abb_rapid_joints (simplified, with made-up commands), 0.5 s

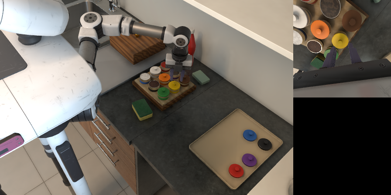R joints -56 102 89 109 78 87 83, 711 3 119, 0 0 -100, 70 -72 0, 34. Torso joints 636. Base. Camera 52 -574 951, 43 51 -75, 77 -63 1
MoveAbsJ [-55.6,102.4,89.0,108.8,77.7,86.9,82.7], v10, fine, tool0;
g_MoveTo 34.1;
Set_torso [635.6];
Set_base [0.0,0.0,0.0];

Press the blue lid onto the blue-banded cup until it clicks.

MoveAbsJ [-40.4,103.1,90.3,101.6,76.9,87.1,74.8], v300, fine, tool0;
